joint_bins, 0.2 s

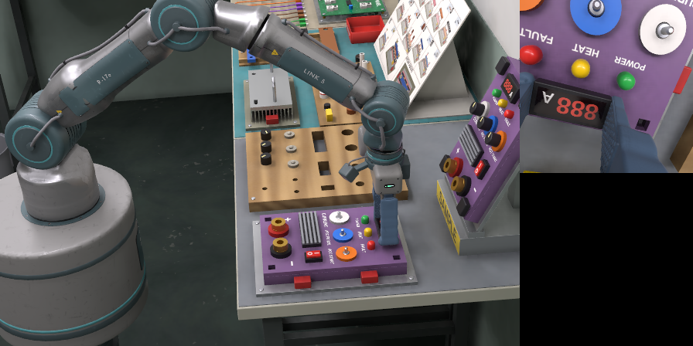R joints 33 46 76 6 60 -19, 594 -339 852, 3 9 -100, 29 95 9, 62. Torso joints 87. Base. Camera 1 -1546 1827, 24 81 -54, 94 -33 -7

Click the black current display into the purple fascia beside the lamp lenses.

128 129 128 128 126 128 150 128 128 128 128
